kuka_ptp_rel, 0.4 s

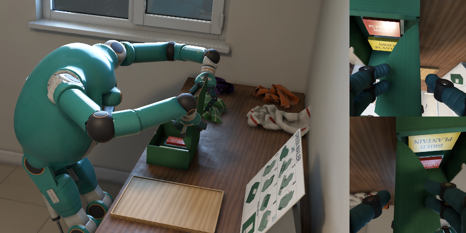R joints 89 72 -58 102 -55 62 43, 497 -93 996, -4 72 -70, -100 -2 4, 44, tips 0 -31 145, 12 30 147, -12 30 146. L joints 77 72 -42 102 -60 69 45, 494 124 994, -2 -72 -69, 100 1 -4, 44, tips 0 31 145, 12 -30 147, -12 -30 146. Torso joints 425. Base. Camera 771 -1723 1787, -18 89 -41, 97 23 7

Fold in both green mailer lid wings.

R: PTP_REL {A1 0.11, A2 -0.22, A3 -0.07, A4 -0.03, A5 -0.15, A6 -0.08, A7 0.20}
R: GRIP(43.9)
L: PTP_REL {A1 0.14, A2 -0.17, A3 -0.07, A4 0.01, A5 -0.13, A6 -0.05, A7 0.21}
L: GRIP(44.2)
